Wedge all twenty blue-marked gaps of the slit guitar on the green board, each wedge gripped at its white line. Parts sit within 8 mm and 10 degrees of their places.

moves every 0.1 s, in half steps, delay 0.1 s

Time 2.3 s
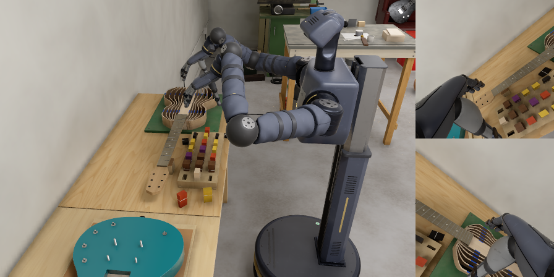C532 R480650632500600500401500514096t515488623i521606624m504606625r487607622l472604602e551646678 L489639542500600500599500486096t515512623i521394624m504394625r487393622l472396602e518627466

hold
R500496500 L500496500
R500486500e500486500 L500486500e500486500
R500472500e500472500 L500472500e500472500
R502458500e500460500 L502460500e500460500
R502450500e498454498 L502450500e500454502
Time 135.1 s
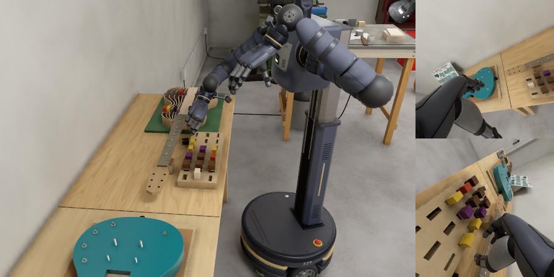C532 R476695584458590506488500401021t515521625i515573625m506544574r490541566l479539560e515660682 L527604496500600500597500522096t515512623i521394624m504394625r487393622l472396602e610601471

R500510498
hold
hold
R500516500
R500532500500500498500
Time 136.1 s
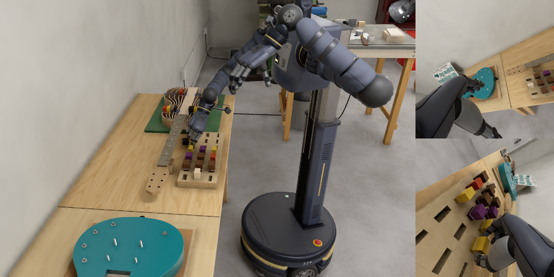C532 R476706582459591505488500401021t515521625i515572625m506544574r490541566l479539560e518664680 L527604496500600500597500522096t515512623i521394624m504394625r487393622l472396602e610601471

Rt500505500i500496500
Rt500511500i500489500
Rt501505499i501496499
Rt501510498i501491498m500500497r500500498l500500498
Rt502515495i503486495r500500497l501500497
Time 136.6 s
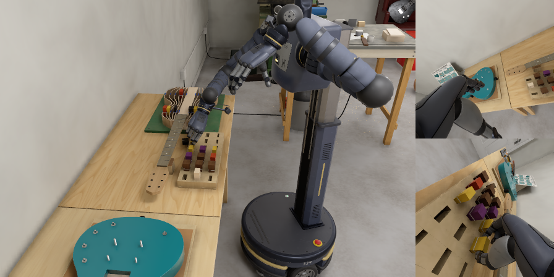C532 R476706582459591505488500401016t515525625i515569626m506544574r490541566l479539560e518664680 L527604496500600500597500522096t515512623i521394624m504394625r487393622l472396602e610601471

Ri502486496m500500497
Rt501516496i502485496m500500497r500500497l501501497
Rt501515496m500500497r500500497
R500496500m500500497l500500498
R500470500m500500497r500500497l500500498
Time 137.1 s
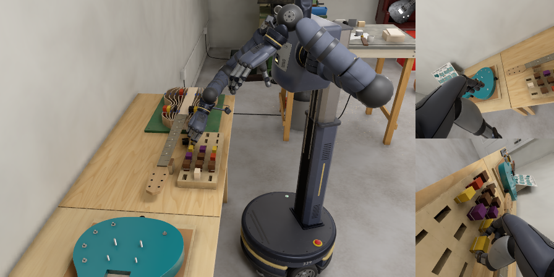C532 R476706582459591505488500401014t515527624i516568625m506544569r490541561l479540555e518664680 L527604496500600500597500522096t515512623i521394624m504394625r487393622l472396602e610601471

R500440500
R498416504m500500497r500501497l500501498
R495406513
R486420538m500500497l500501498
R475444565m500501498r499501498
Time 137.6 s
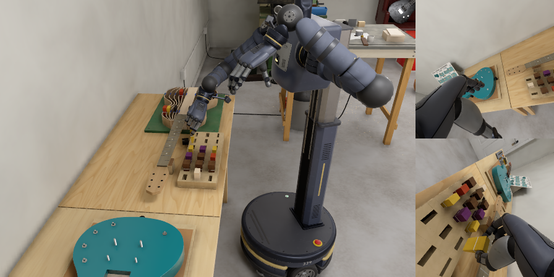C532 R475690583458591505488500401014t515527624i516568625m506544565r490541558l479541553e513659681 L527604496500600500597500522096t515512623i521394624m504394625r487393622l472396602e610601471

R465470586e501460576
R462486595
R463496599
R465498597
R462498595
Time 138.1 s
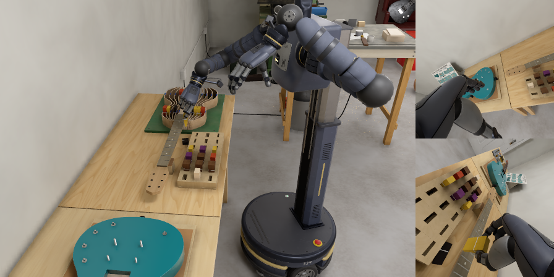C532 R467682605458591505488500401015t515527624i516568625m506545563r490542556l478541551e514649700 L527604496500600500597500522096t515512623i521394624m504394625r487393622l472396602e610600471

R462498595
R463498597
R463500597
R463500597
R463498597
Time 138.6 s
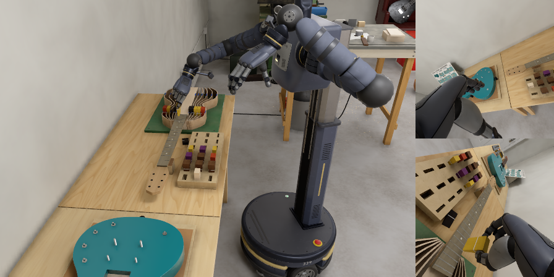C532 R456681630458591505488500401015t515527624i516568625m506545563r490542556l478541551e522639717 L527604496500600500597500522096t515512623i521394624m504394625r487393622l472396602e610600471

R463498597
R464502593
R470512576
R480522555
R489516527
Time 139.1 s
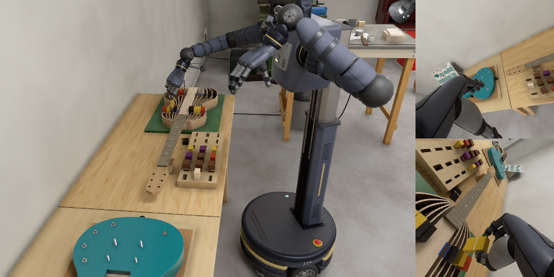C532 R447682653458591505488499401015t515527624i516568625m506545563r490542556l478541551e528632726 L527604496500600500597500522096t515512623i521394624m504394625r487393622l472396602e610600471

R495506509502500502500
R500500500
hold
hold
hold
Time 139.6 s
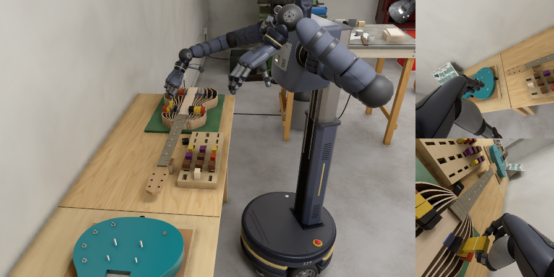C532 R445684658458591505488500401015t515527624i516568625m506545563r490542556l478541551e529632727 L527604496500600500597500522096t515512623i521394624m504394625r487393622l472396602e610600471

R500522502498502500500t503520495i502481495r500501500l500501500
R500542502496502500500t503521494i502480494
R502554502
R500550502
R500544502
